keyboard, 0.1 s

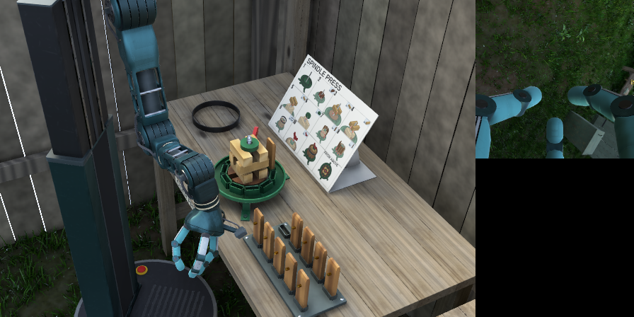R -103 1094 940, -29 77 -57, -69 -58 -44, 34, tips 0 -25 152, 22 12 152, -22 13 152. Base. Camera 1302, 0 63 78, 100 -1 0

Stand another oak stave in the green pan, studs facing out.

B 22 0 0.0
